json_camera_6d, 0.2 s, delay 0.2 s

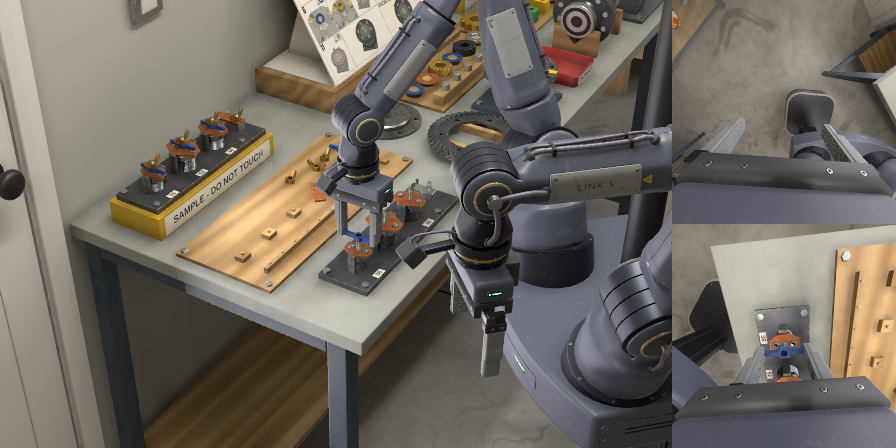R 39 15 1929, 2 82 58, -84 -30 45, 55. L 169 134 1368, 2 82 58, -21 -56 80, 110. Base. Camera 1210, -1 -82 -58
{"right": {"position": [0.039, 0.015, 1.929], "rotation": [-0.542, 0.492, -0.682, -0.840, -0.301, 0.451], "gripper": 0.055}, "left": {"position": [0.169, 0.134, 1.368], "rotation": [-0.977, 0.137, -0.166, -0.215, -0.561, 0.799], "gripper": 0.110}, "base": [0.000, 0.000, 0.000]}

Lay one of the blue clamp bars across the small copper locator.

{"right": {"position": [0.039, 0.024, 1.935], "rotation": [-0.542, 0.490, -0.683, -0.840, -0.303, 0.450], "gripper": 0.045}, "left": {"position": [0.169, 0.134, 1.367], "rotation": [-0.977, 0.137, -0.166, -0.215, -0.561, 0.799], "gripper": 0.110}, "base": [0.000, 0.000, 0.000]}
